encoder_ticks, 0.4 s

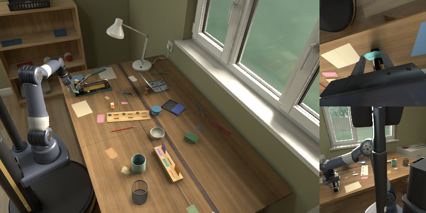R joints -50 22 84 -12 69 65, 378 313 831, 21 -6 -98, 19 98 -2, 47. Torso joints 266. Base. Camera -30 -1145 1929, 49 57 -66, 79 -62 5
1479,2298,3002,1912,2837,2783,47,266,0,0,2048

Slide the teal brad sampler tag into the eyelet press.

1480,2299,3001,1915,2838,2781,37,266,0,0,2048
